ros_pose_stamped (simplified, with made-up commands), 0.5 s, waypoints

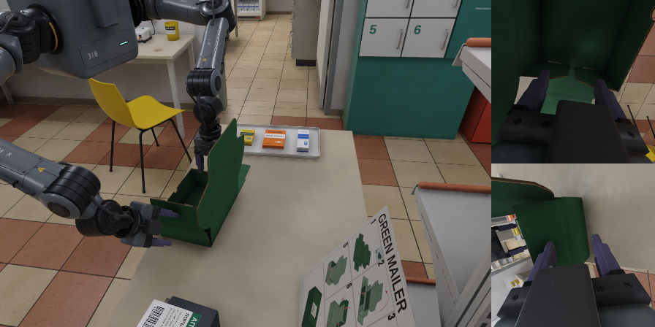R 510 -342 111, 14 68 -72, 11 -73 -67, 60. L 470 -57 89, 1 -6 -100, -99 -15 0, 75. Base. Camera 963 -779 722, -38 72 -58, 90 44 -3
right_pose: {position: {x: 0.5097, y: -0.3419, z: 0.1109}, orientation: {x: -0.927, y: -0.024, z: -0.087, w: 0.364}}
right_gripper: {position: 0.0599}
left_pose: {position: {x: 0.4702, y: -0.0565, z: 0.0885}, orientation: {x: 0.756, y: -0.653, z: 0.024, w: 0.018}}
left_gripper: {position: 0.0755}
base: {forward: 0.0000, left: 0.0000, turn_left: 0.000}

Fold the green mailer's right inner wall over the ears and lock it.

right_pose: {position: {x: 0.4993, y: -0.2841, z: 0.0838}, orientation: {x: -0.948, y: -0.035, z: -0.101, w: 0.299}}
right_gripper: {position: 0.0499}
left_pose: {position: {x: 0.4677, y: -0.0549, z: 0.0799}, orientation: {x: 0.757, y: -0.653, z: 0.021, w: 0.018}}
left_gripper: {position: 0.0760}
